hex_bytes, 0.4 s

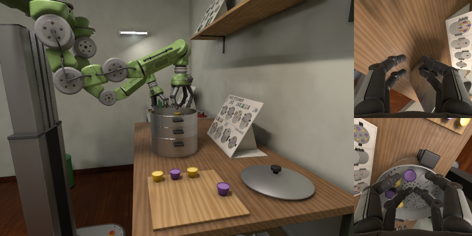R 17 144 960, -1 100 2, -85 0 -52, 50, tips 18 -33 146, 18 33 147, -18 8 147, -18 -8 147. L -100 218 1310, 36 92 -17, 84 -40 -38, 30, tips 18 23 147, 18 -23 146, -18 -23 147, -18 23 146. Base. Camera 1242, 0 21 98, 100 2 0

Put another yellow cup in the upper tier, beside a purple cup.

BE89C58D97FC7767BA9BA8008008008008008008008008008008008007FA805800800800800C2C800800800800800800800800800800800800800800800
